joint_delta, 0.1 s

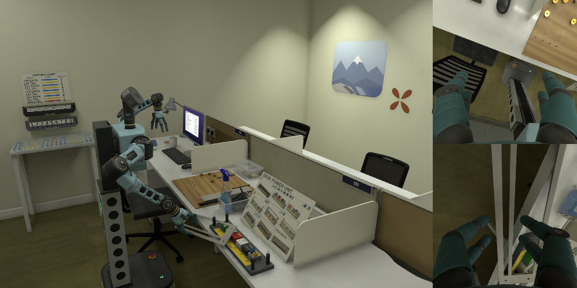R joints 85 135 -138 127 49 -11 -10, 239 -453 765, 60 1 -80, 75 34 57, 48, tips 19 -32 131, 19 32 131, -19 32 131, -19 -32 131. L joints 151 83 -114 126 -61 115 -22, 309 322 1127, 0 1 -100, 34 -94 0, 112, tips 19 66 131, 19 -66 131, -19 -66 131, -19 66 131. Torso joints 672. Base. Camera -272 -1890 1672, 40 87 -28, 90 -43 -2

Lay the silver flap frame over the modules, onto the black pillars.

R511497493495497496502501i500501500m500500500r500500500 B500500500
